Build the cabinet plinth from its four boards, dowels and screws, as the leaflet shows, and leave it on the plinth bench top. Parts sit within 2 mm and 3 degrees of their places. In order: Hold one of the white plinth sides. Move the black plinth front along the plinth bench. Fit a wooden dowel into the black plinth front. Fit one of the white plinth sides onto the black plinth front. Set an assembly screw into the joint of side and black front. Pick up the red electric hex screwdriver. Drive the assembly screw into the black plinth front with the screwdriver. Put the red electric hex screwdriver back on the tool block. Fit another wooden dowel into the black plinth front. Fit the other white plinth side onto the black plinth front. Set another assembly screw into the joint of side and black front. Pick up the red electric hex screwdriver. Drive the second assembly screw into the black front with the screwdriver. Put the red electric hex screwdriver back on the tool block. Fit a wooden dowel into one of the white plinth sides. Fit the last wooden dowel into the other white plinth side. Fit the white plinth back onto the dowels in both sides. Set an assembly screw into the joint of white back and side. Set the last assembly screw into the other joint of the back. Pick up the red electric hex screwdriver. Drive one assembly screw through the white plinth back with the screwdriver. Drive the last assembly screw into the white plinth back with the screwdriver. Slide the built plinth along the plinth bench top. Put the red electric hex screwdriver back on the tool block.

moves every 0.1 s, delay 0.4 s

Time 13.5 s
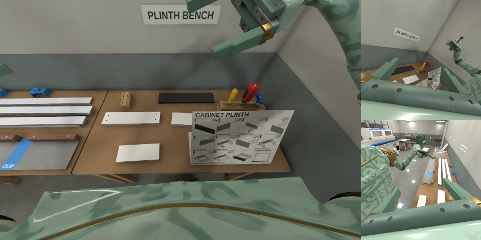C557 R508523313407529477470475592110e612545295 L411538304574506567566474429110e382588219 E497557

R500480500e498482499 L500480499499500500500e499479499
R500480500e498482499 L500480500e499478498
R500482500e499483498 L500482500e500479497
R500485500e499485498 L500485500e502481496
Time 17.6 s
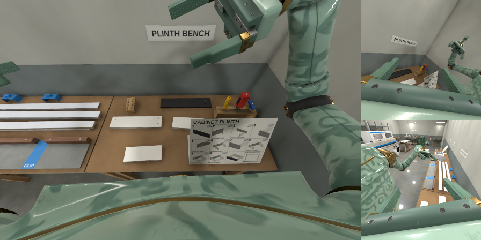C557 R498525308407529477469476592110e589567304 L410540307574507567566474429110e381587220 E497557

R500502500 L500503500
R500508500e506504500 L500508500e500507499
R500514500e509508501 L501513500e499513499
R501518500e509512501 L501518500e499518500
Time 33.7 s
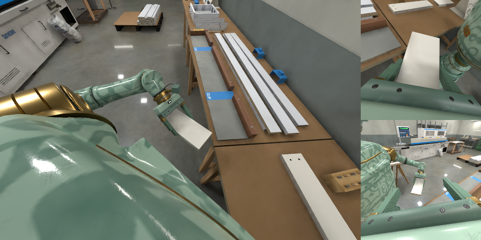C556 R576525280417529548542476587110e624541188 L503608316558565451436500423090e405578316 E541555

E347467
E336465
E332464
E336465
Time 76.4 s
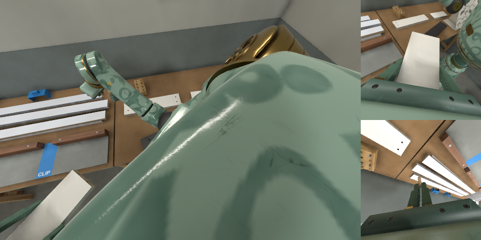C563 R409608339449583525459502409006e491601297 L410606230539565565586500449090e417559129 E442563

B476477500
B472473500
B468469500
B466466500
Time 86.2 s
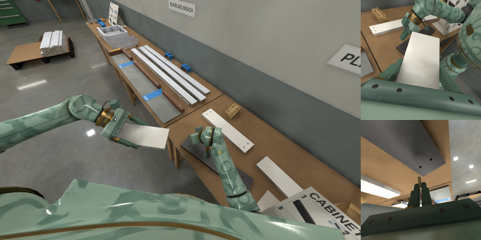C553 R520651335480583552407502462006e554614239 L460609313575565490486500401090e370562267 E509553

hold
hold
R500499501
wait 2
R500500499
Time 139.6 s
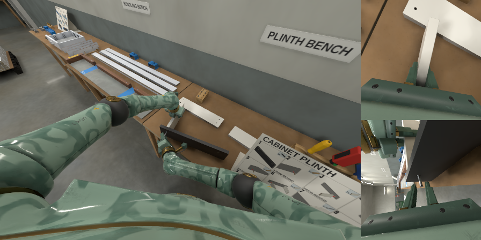C553 R475654339470536588546587480021e552604264 L492659380512594531592502460018e448571313 E509553

R501495481
R501496485 L498494499
R501498492 L497483494
L496475491
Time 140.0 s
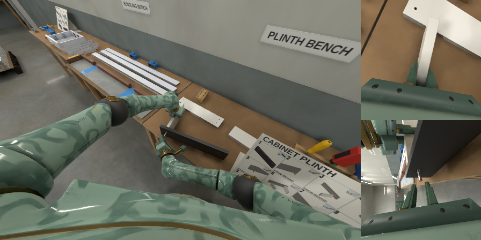C553 R474653333470536588546587480021e553606261 L492659380512594530592501460018e448571313 E509553

L496473490
L496473491499500500500
L496473491e481480505
L497479492e487483504
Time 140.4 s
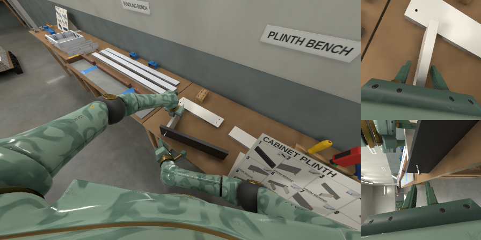C553 R474652328470536588546587480021e555607259 L491654378512594531592502460050e441567315 E509553

hold
L500498499
R500500500
hold
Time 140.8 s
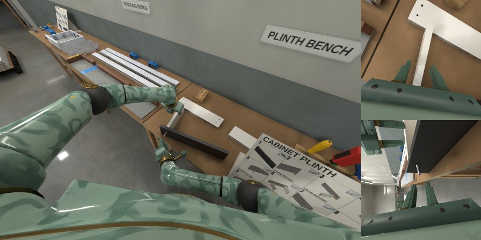C553 R474652328470536588546587480021e555607259 L490644375512594531592501460050e434561317 E509553

R506493502499504501500e504499503 L501493499500502498500
R517481505497511503500e508500502 L502482499500506496500
R527471507496518505500e509501499 L502472499501509493500
R535464509495522507500e508501498 L502464499502510491500
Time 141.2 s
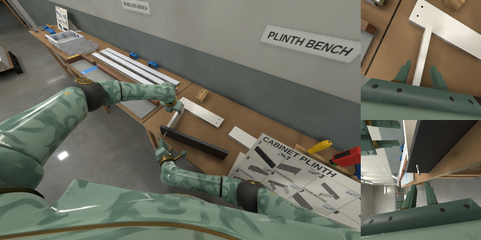C553 R474653328470536588546587480021e555607259 L490642374512595530592501460050e432559317 E509553

R539461509495524508500e506501498 L502459499503510489500
R541461508495525508500e503500500 L503456499505510488500
R544464507495525508500e501500501 L503455500506508489500
R546465506496525508500e501500501 L503453500508506489500
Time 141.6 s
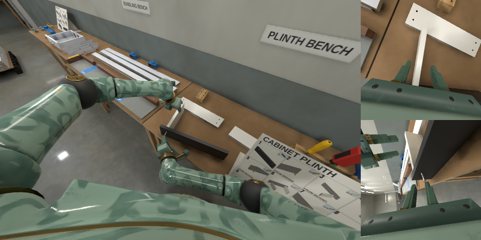C553 R481645330482539590538588470021e558607259 L490635374520593530588496453050e427556317 E509553

R548468505496525509500e502500501 L502452499510504489500
R551472503496525510500e504499501 L500452497512502490500
R553476501496524510500e506499500 L499471496512499492500
R553480499497523510500e507500500 L499503495512497494500
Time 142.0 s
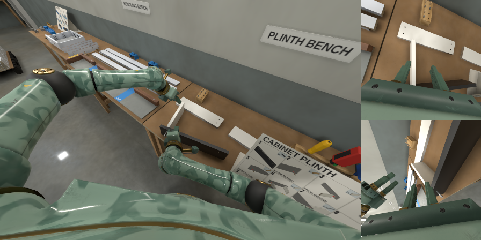C553 R499629334509545589513588454021e561607259 L492616374539586532579486441050e415550315 E509553

R555483499497523510500e509500499 L499527497512495496500
R555485498497522510500e509500499 L499535499512494497500
R555486497498522511500e508501497 L500534501512494498500
R555487496499522512500e497505490 L500530501511494500500
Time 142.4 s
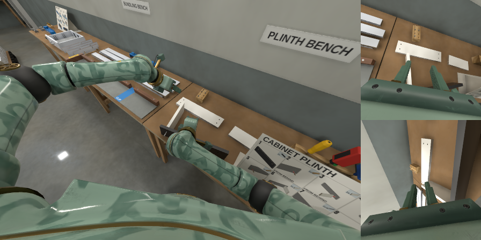C553 R523615335534555576479583449021e564607259 L492598374552572547576487436050e403549310 E509553

R555488496499521512500e486507486 L499520501508495501500
R555490495500520512500e482506489 L499509500504497500500
R555491495500519512500e486503496
R555491496501519512500e488500502
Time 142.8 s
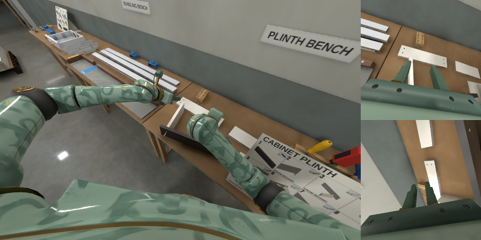C553 R547608335546565561450576457021e567608257 L491613373549561563581496441050e403564306 E509553

R555491496502518513500e492497507
R554491496503517513500e494494512
R553492496503517513500e497492516
R553492496504516513500
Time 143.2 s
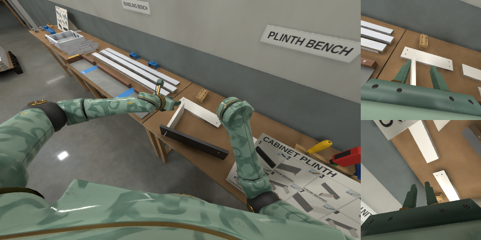C553 R567605333548573549429565472021e562610254 L491617373546557568583499444050e404568305 E509553

R553492496505515513500
R553491497506515513500
R552491497507514514500
R552491498507512513500e529487514
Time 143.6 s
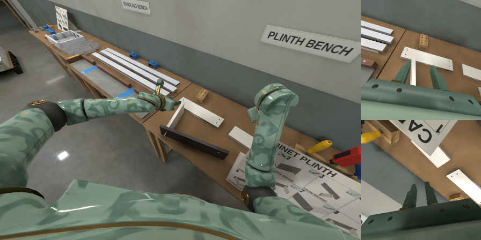C553 R593601332542582539412547497021e561606261 L491617373546557568583499444050e404568305 E509553

R552491498508511513500e529485513
R552490498509511513500e525483513
R548490499510510511500e521482513
R542492499509509509500e518484512
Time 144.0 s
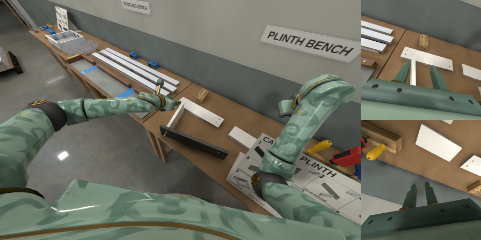C553 R613597331534586538406529518021e569602267 L491617373546557568583499444050e404568305 E509553

R529494499506506506500
R513497500
R503499500501501500500
hold
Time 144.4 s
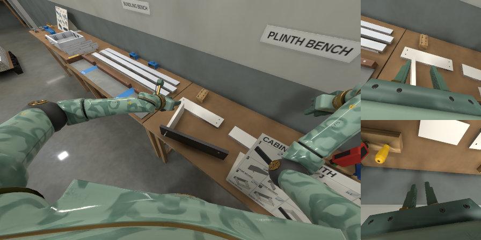C553 R638593330523586546407505537021e583593274 L491617373546557568583499444050e403568305 E509553

R499499499
hold
hold
hold
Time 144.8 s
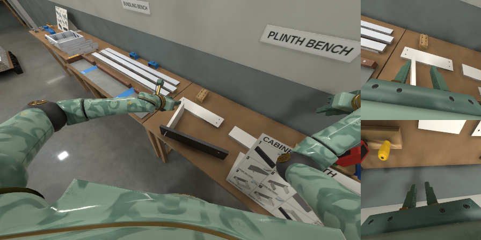C553 R644592330521585549409500541021e584592275 L491617373546557568583499444050e404568305 E509553

B500500499
B501504490
B504510473
B508517456
B511521445
B512523440
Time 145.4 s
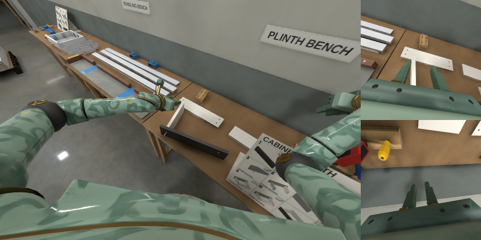C553 R643592330522585549409500541021e584592275 L491617373546557568583500444050e404568305 E509553

B511522443
B508518454
B505512470
B502505487
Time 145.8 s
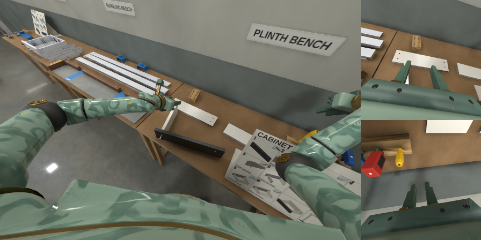C553 R644592330522585549409500541021e584592275 L491617373546557568583499444050e404568305 E509553

hold
hold
hold
hold
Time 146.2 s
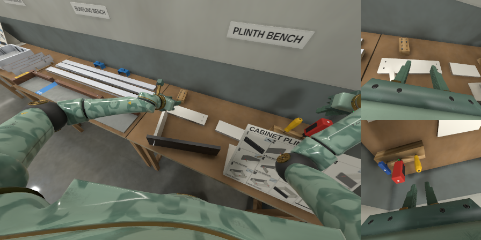C553 R644592330522585549409500541021e584592275 L491617373546557568583499444050e404568305 E509553

hold
hold
hold
E491497
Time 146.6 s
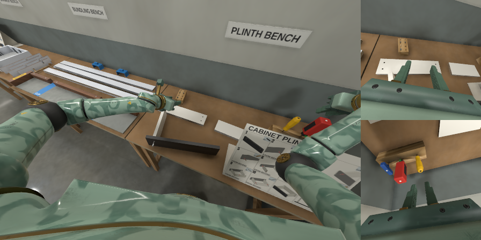C553 R643592330522585549409500541021e584592275 L491617373546557568583500444050e403568305 E509553

E468490
E436479
E403468
E377459
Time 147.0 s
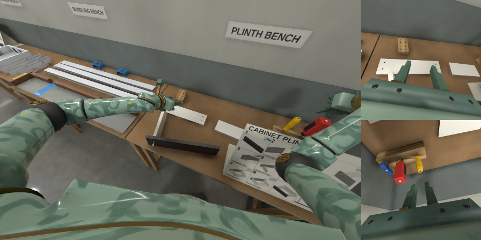C553 R643592330522585549409500541021e584592275 L491617373546557568583499444050e403568304 E509553

E362454
E359452
E369456
E392464
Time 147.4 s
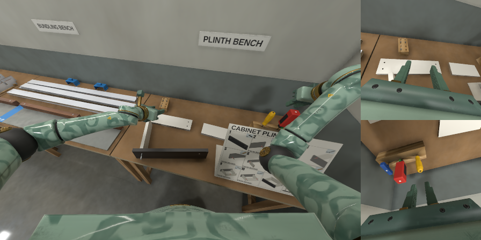C549 R618593358510585552402500520021e572593291 L460618367530557576593499464050e390569280 E496548

E425475
hold
hold
hold
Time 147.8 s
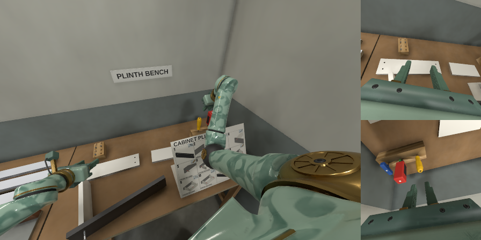C537 R526597401479585549408500461021e526597319 L390622319482557580597499522050e381573208 E462537

hold
hold
hold
hold
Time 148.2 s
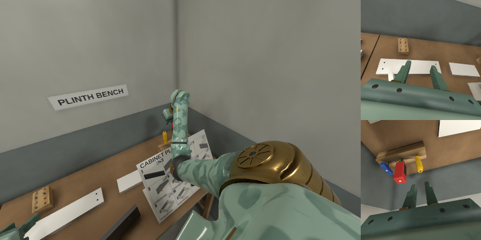C532 R482599401468585542421500439021e502599322 L371624287462557573589499546050e390575178 E447532

R507490510500500500505
R514483522500500500529
R521490534
R525504539500500500523e508481522
R521524533e506492511
R515540522e501502499
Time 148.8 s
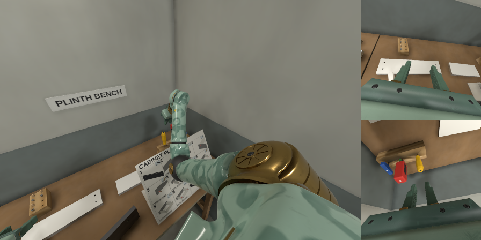C532 R482598403467585542421500439026e502598324 L371624286462557573588499547050e391575177 E447532

R508544512e498508493
R504538505e498509491
R502523501
hold
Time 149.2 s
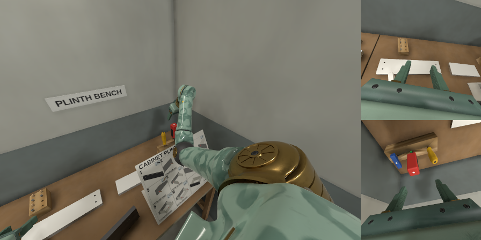C532 R491600417468585541421500438073e505590333 L371624286462557573588499547050e391575177 E447532

hold
hold
R496509505501499500500
R493517511501498500500
